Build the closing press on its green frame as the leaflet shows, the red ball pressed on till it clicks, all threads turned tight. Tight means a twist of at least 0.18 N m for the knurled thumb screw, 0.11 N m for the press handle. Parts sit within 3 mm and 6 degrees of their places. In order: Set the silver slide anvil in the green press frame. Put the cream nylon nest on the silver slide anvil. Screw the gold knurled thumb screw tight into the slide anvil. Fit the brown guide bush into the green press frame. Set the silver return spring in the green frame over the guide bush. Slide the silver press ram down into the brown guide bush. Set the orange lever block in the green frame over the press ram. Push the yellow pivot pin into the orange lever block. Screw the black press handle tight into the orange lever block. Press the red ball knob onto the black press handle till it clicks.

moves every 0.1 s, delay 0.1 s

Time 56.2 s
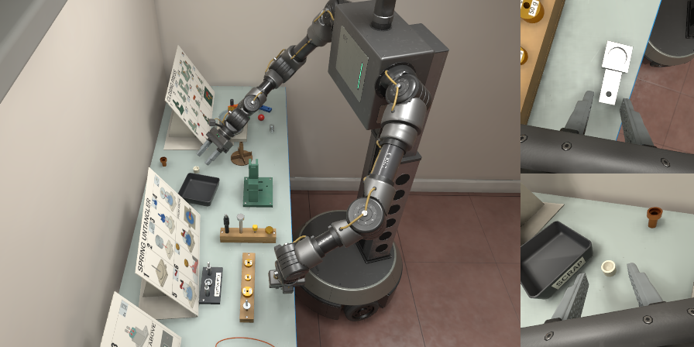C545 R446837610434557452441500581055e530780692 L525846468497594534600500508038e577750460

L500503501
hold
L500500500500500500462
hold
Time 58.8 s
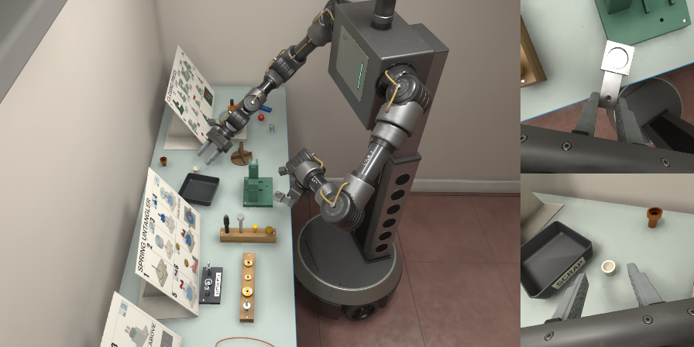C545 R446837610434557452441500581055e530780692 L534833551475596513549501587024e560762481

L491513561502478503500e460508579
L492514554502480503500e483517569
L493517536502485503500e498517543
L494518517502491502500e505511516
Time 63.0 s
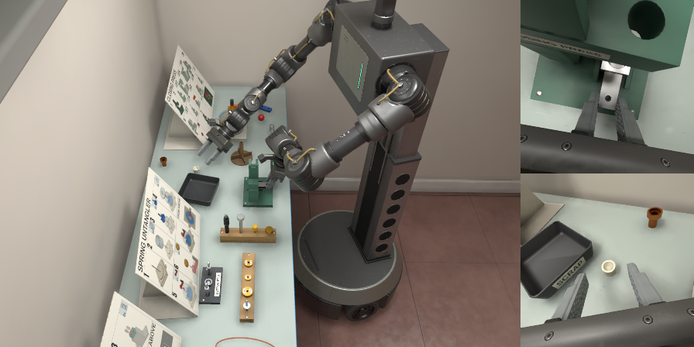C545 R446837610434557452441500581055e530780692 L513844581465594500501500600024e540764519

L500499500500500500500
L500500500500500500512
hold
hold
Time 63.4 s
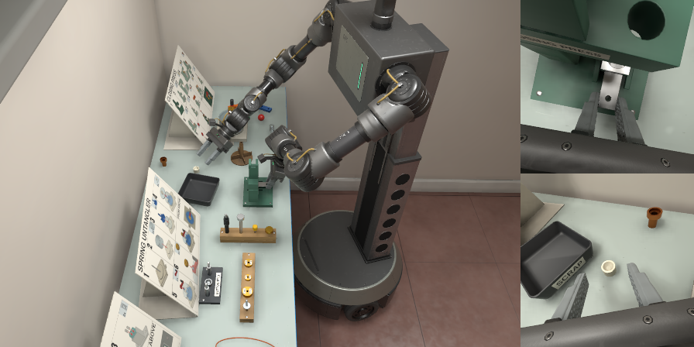C545 R446837610434557452441500581055e530780692 L513844581465594500501500600029e540764519

hold
R500500500500500500487
R496504497 L502494500
R491510493500501500484 L505486499
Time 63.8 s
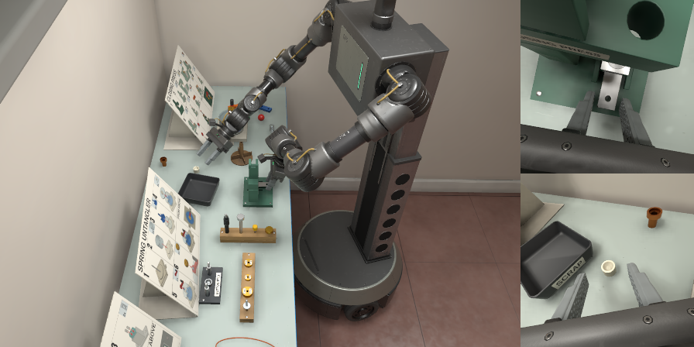C545 R446837610434557452441500581055e530780692 L513844581465594500501500600036e540764519

R488514490 L506482494
R487515489 L505483486
R487514490 L504485471
R488513491 L504486457e501484460
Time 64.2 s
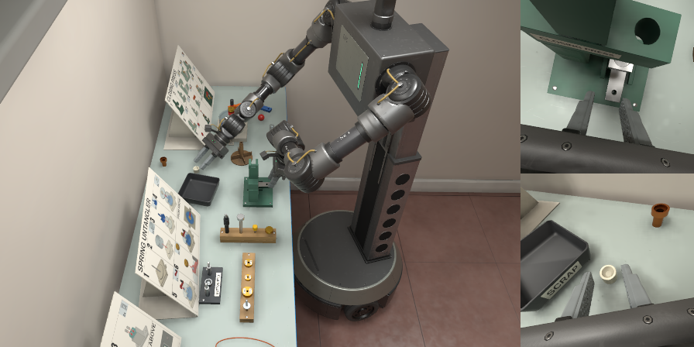C545 R441842606433557452442500581039e528781685 L515838578465594500501500600036e540763517

R493510495 L507487445e501475448
R497504498500500500461 L510487441e508475442
L514487439e519480439
R501499500 L518488440e529483439
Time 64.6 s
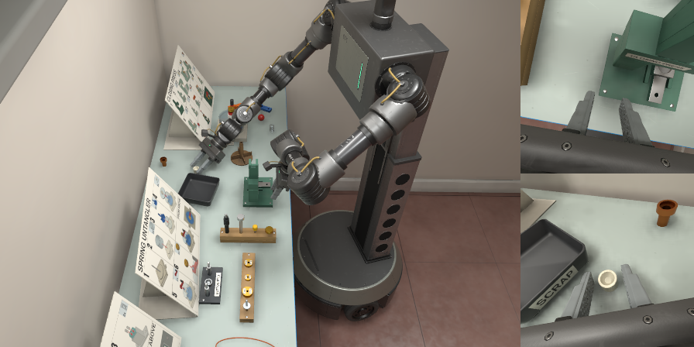C545 R438846604433557452442500581032e526781680 L518832556465594500501500600036e541755498

L522491444e536486442
L524494448e541487446
L521496459
L516497470
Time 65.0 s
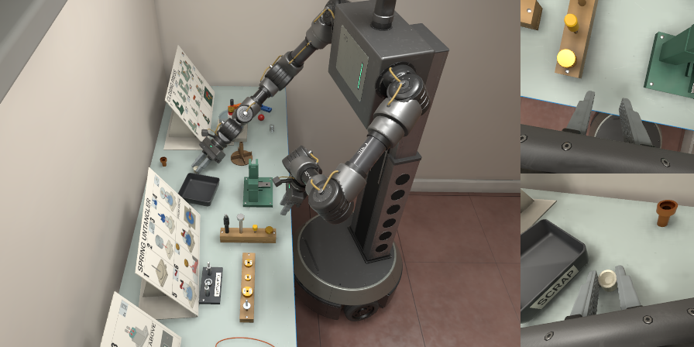C545 R438845604433557452442500581024e526781680 L527829534465594500501500600036e554749475

L509499484
L503500494
L500500499
hold
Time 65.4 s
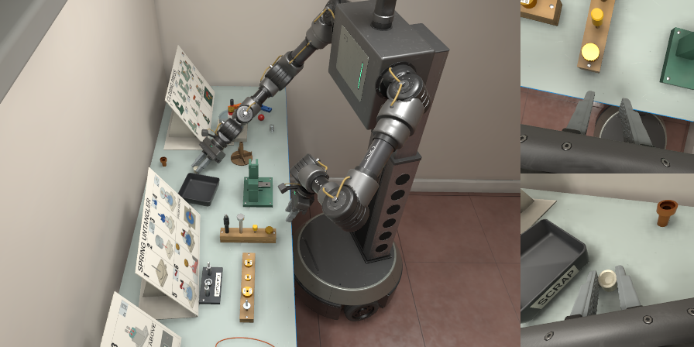C545 R438845604433557452442500581024e526781679 L530828528465594500501500600036e563747467

hold
R500490500
R501481500
R508476498
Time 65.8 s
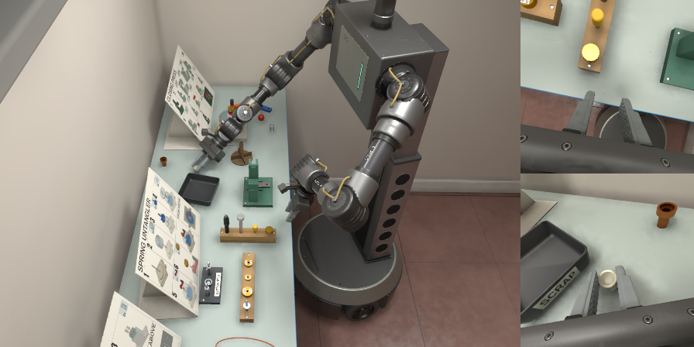C545 R438843604433557452442500582024e526781680 L530828528465594500501500600036e563747467

R518477494499499499500
R535476490498498498500
R549475490
R561479492498499499500
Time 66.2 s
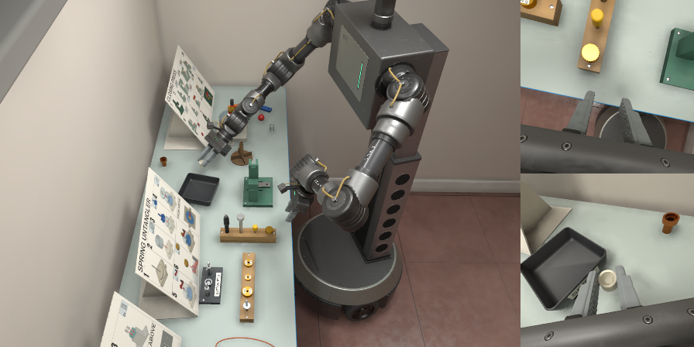C545 R448834602435558451441502581024e528781687 L530828528465594500501500600036e563747467

R565483495498499499500e534510523
R567489499498498499500
R567495502
R569502503498499499500
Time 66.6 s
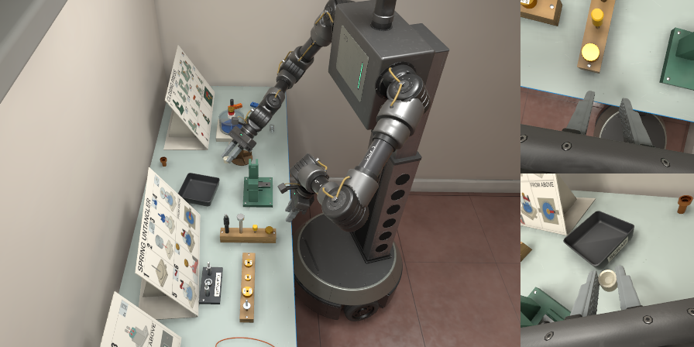C545 R474827600437558448439505579024e540784696 L530828528465594500501500600036e563747467

R568508502498499499500
R565515494498499499500
R559519483498498499500
R542517468
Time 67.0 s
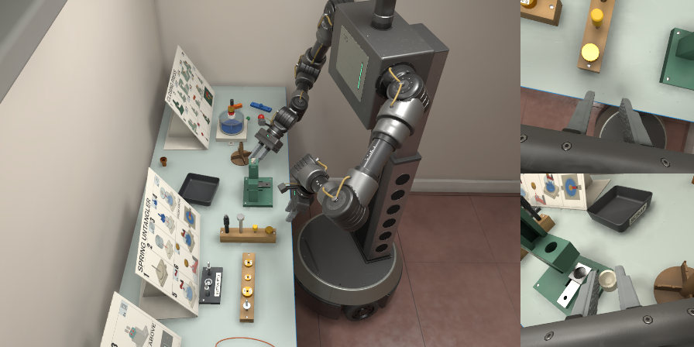C545 R500831599439557446438508578023e557788701 L530828528465594500501500600036e563747467

R522511457499499499500
R504505457
R493502465499499499500
R484502481
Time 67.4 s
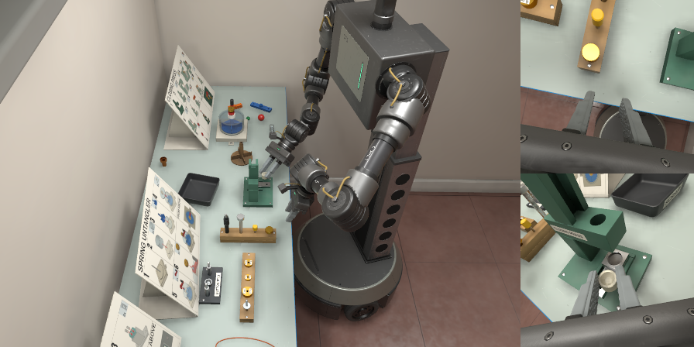C545 R508835584440557444437509577023e565794687 L530828528465594500501500600036e563747467

R480502493
R486502500
hold
R499500501
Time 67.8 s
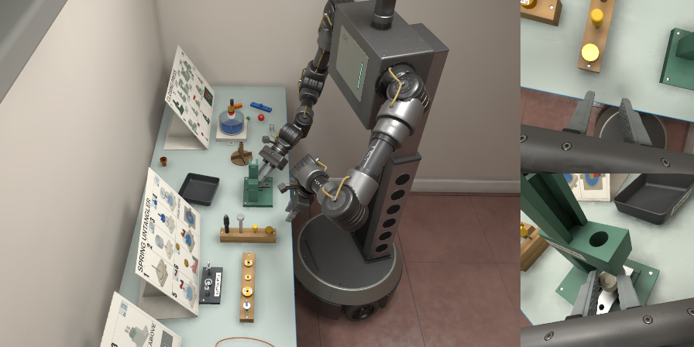C545 R502836580440557443437510577023e560795683 L530828528465594500501500600036e563747467

R500499500
hold
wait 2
R498500500
R496501500
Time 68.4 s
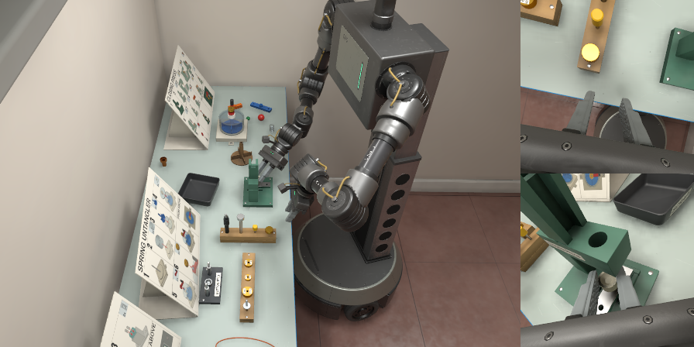C545 R502836580440557443437510577023e560795683 L530828528465594500501500600036e563747467

R494501500
R494501500
R495501501
R495501501
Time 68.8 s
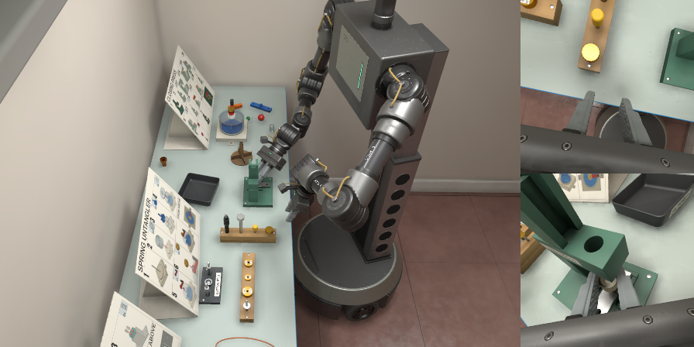C545 R500836580440557443437510577023e559794683 L530828528465594500501500600036e563747467

R495501500
R495501500
R497502500
R499502501
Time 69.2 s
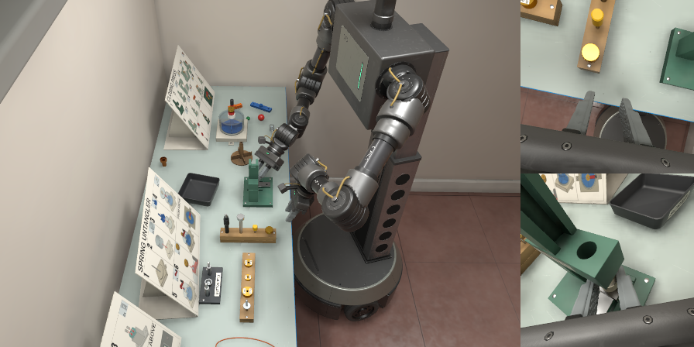C545 R498837581440557443437510577023e557794683 L530828528465594500501500600036e563747467

R499502501
R499501502
R498501502
R499501501501500500500
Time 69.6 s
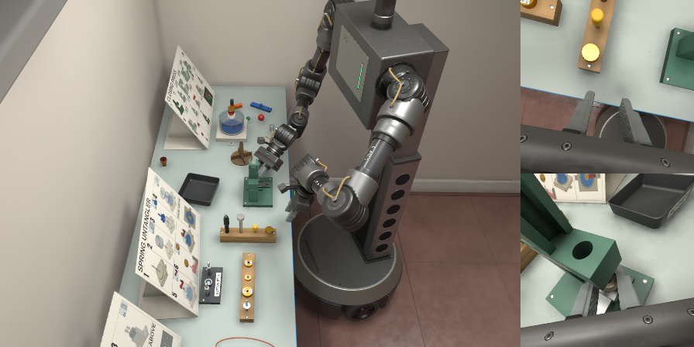C545 R497837581440557443437510577023e557794683 L530828528465594500501500600036e563747467

R500502500503500502500
R502503499504500503500
R502504499505500504500
R502505498506500504500
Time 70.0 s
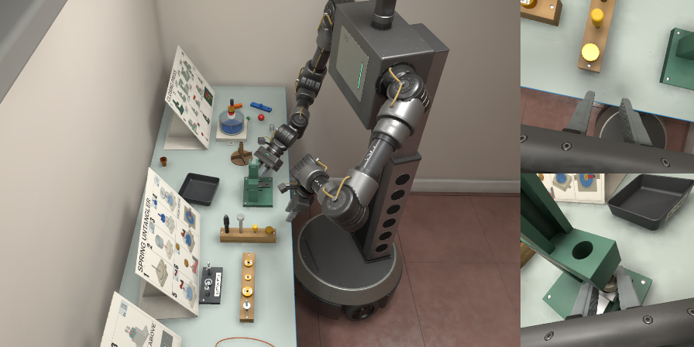C545 R497837581439557445437506577023e557794682 L530828528465594500501500600036e563747467

R500500500499500499500
R499500501
hold
hold
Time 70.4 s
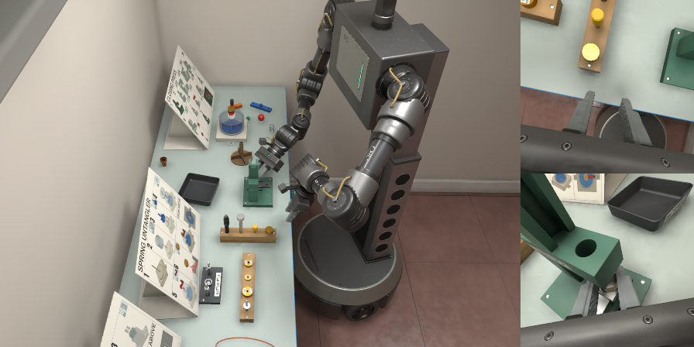C545 R497837581438557446437505578023e558795681 L530828528465594500501500600036e563747467

hold
hold
R501499499500500499500
R503496499
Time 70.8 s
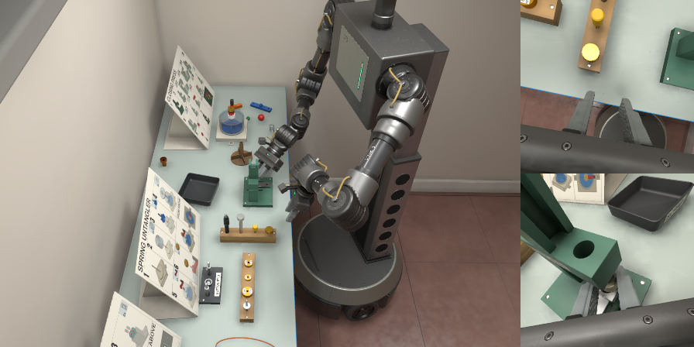C545 R497837581438557446437505577023e558794682 L530828528465594500501500600036e563747467

R506495499499500499500
R509497499
R511498499
R511498499
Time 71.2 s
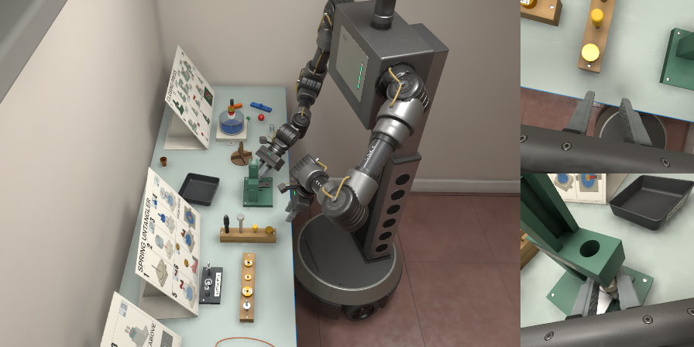C545 R499836581439557445437507577023e558795682 L530828528465594500501500600036e563747467

hold
hold
R500500500
hold
hold
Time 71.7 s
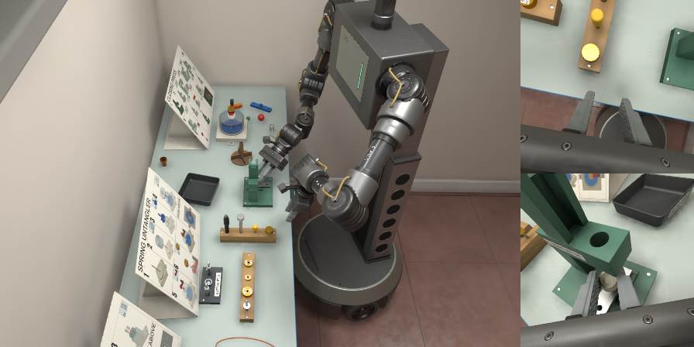C545 R502836581439557445437507577023e560795682 L530828528465594500501500600036e563747467

R499500500
R497501500
R495501500499500499500
R495501500
R495501501
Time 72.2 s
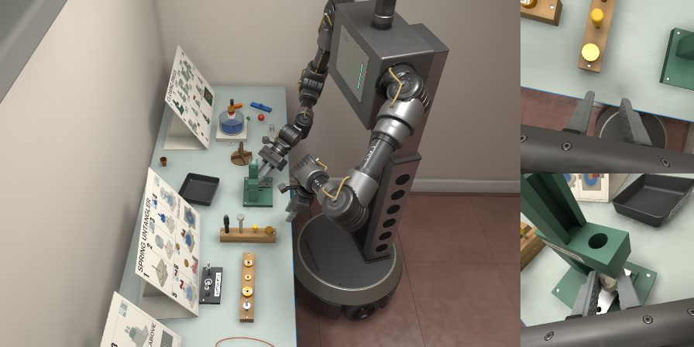C545 R501836580439557445437507577023e560795682 L530828528465594500501500600036e563747467

R495501500
R494500500499500499500
R495500500
R496502500
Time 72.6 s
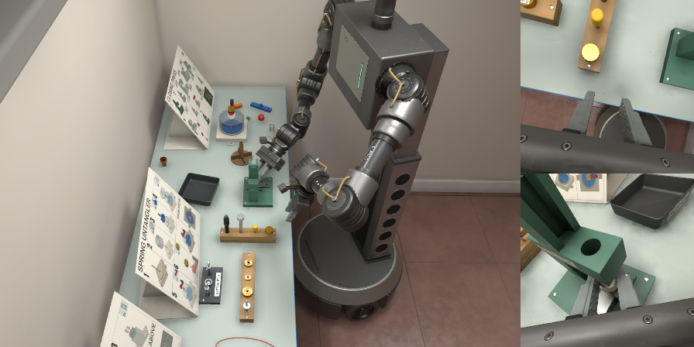C545 R498836581439557445437508577023e558794682 L530828528465594500501500600036e563747467

R498503500
R499502500
R499501501
R499501502
